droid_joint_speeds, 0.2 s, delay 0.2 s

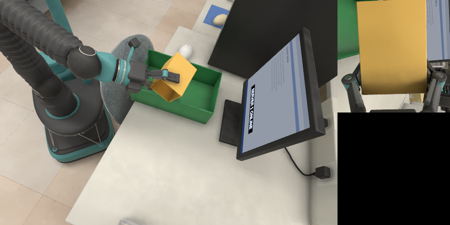R joints -35 -8 107 67 37 29, 433 417 911, 30 89 -35, 37 23 90, 79. Torso joints 136. Camera 719 233 1357, -39 28 -88, 39 91 12

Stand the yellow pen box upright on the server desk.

[0.39, 0.03, 0.00, -0.07, 0.14, -1.36, 0.21, 0.000]
